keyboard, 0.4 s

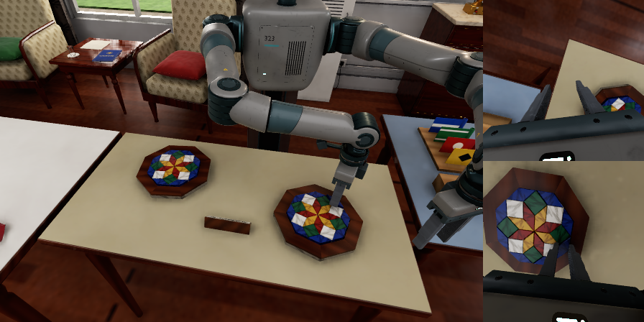R 294 649 528, 0 100 0, 50 0 87, 23. L 459 575 346, -1 100 0, -97 -1 -26, 60. Base. Camera 695, 0 68 73, 100 -1 0

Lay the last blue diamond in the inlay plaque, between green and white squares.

R> f2 z15
